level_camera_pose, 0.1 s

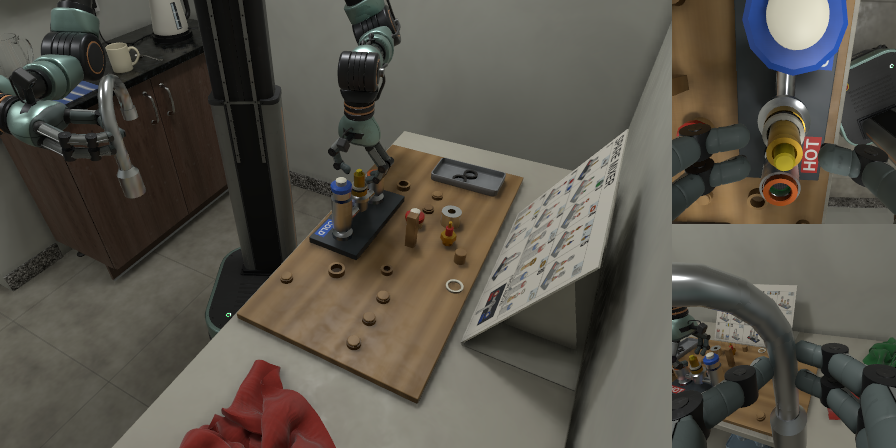R -353 349 640, 97 17 -18, -19 0 -98, 13, tips 0 -15 144, 12 15 145, -12 14 145. L 33 578 860, 0 100 1, -86 0 51, 43, tips 0 31 130, 12 -30 131, -12 -29 130. Base. Camera 717, -2 64 77, 100 3 0
R412587410597517482481500402013t500500500i500500500m500500500 L508645465500600501414500551043t500500500i500500500m500500500 B500500500

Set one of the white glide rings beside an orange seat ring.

R412587410597517482481500402000t500531482i500471485m500471485 L508650465500600501414500551042t500499500i500501500
